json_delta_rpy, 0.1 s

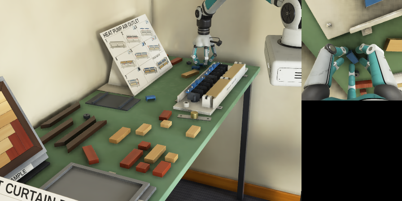R 425 -600 25, 0 0 -100, 100 3 0, 43, tips 0 -28 147, 28 -9 147, 18 25 147, -18 24 147, -29 -9 147. Base. Camera 284 1420 688, 19 -90 -40, -98 -19 -3

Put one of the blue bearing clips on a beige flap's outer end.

{"arm": {"position": {"x": 0.4, "y": 0.7, "z": -2.0}, "grip": 0.14, "thumb": {"thumb_x": 0.0, "thumb_y": 3.4, "thumb_z": 0.1}, "index": {"index_x": -3.1, "index_y": 1.1, "index_z": 0.1}, "middle": {"middle_x": -2.1, "middle_y": -2.6, "middle_z": 0.1}, "ring": {"ring_x": 2.1, "ring_y": -2.7, "ring_z": 0.1}, "little": {"little_x": 4.1, "little_y": 1.1, "little_z": 0.1}}}
